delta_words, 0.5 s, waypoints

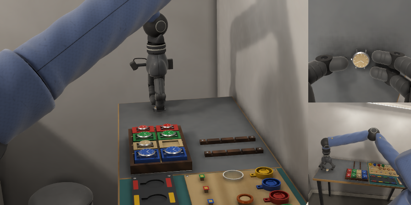R -9 533 1567, 0 100 0, -8 0 100, 37, tips 0 -30 158, 15 29 160, -15 29 160. Base. Camera 550, -1 32 95, 100 5 0

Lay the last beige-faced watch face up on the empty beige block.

R down 15 away 1 close 7t500504500i500496499m500496499 B500500500
